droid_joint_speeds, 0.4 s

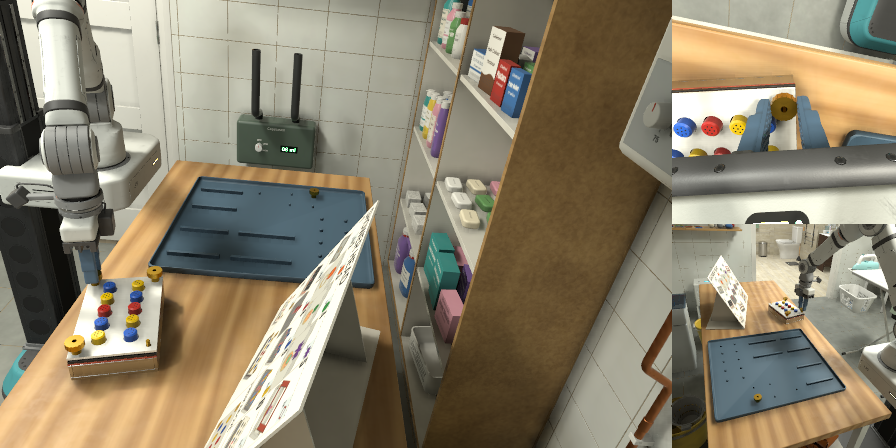R joints 68 33 101 0 46 96, 268 -503 77, 0 0 -100, -28 96 0, 25. Torso joints 485. Base. Camera 643 -1196 614, 4 86 -50, 99 1 10

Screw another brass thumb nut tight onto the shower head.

[0.00, 0.00, 0.00, 0.00, 0.00, 0.00, 0.69, 0.000, 0.000, 0.000, 0.000]
